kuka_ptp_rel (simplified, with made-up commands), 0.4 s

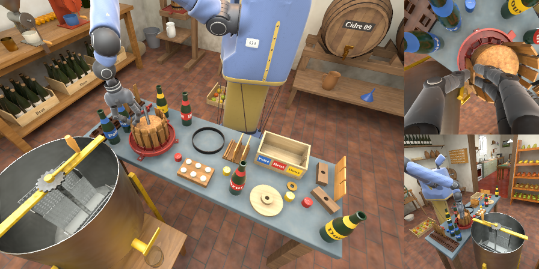R joints -26 128 5 110 -52 28 17, 629 -572 183, -3 9 -100, -38 92 9, 4, tips 0 -13 176, 15 13 178, -15 13 177. Torso joints 610. Base. Camera 1216 -144 824, -65 -10 -75, -17 99 1

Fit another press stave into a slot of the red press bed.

PTP_REL {A1 -0.43, A2 -0.30, A3 0.02, A4 -0.25, A5 0.33, A6 0.15, A7 -0.16}
GRIP(0.0)
